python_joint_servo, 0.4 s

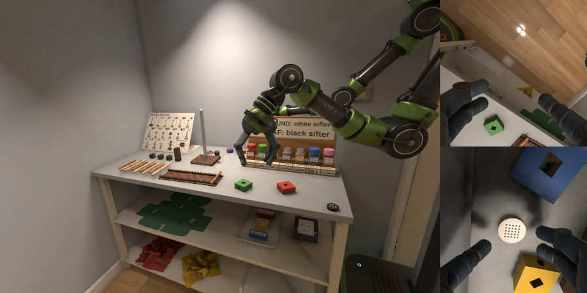R joints 0 35 47 -36 -68 -99, 700 -274 48, 6 7 -100, -34 94 5, 51, tips 0 -34 145, 12 33 147, -12 34 147. L joints 21 17 108 -11 -83 -166, 569 434 247, 5 2 -100, 78 62 6, 57, tips 0 38 145, 12 -36 147, -12 -37 147. Torso joints 723. Base. Camera 399 972 478, 45 -84 -31, -89 -45 -6
right.servo_j([0.007, 0.612, 0.821, -0.631, -1.188, -1.722])
right.gripper.move(0.051)
right.move_thumb(0.000, -0.034, 0.145)
right.move_index(0.012, 0.033, 0.147)
right.move_middle(-0.012, 0.034, 0.147)
left.servo_j([0.373, 0.304, 1.890, -0.190, -1.456, -2.893])
left.gripper.move(0.057)
left.move_thumb(0.000, 0.038, 0.145)
left.move_index(0.012, -0.036, 0.147)
left.move_middle(-0.012, -0.037, 0.147)
torso.move(0.723)
base.move(0.000, 0.000, 0.000)

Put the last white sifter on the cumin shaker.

right.servo_j([0.012, 0.616, 0.774, -0.631, -1.123, -1.742])
right.move_thumb(0.000, -0.035, 0.146)
left.servo_j([0.372, 0.304, 1.890, -0.191, -1.457, -2.892])
